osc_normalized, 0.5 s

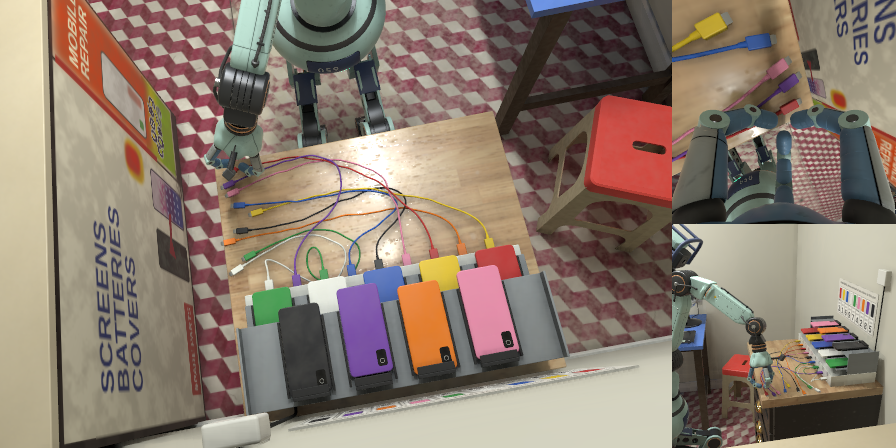R 393 -247 26, 8 -31 -95, -75 -64 15, 17, tips 0 -16 133, 14 8 133, -14 8 133. Base. Camera 867 -41 1054, -28 -2 -96, 17 98 -7

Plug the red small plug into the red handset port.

[0.003, -0.027, -0.157, 0.000, 0.000, 0.000, 0.75, 0.000, 0.000, 0.000, 0.000, 0.000, 0.000, 0.000, 0.000, 0.000, 0.000, 0.000, 0.000]
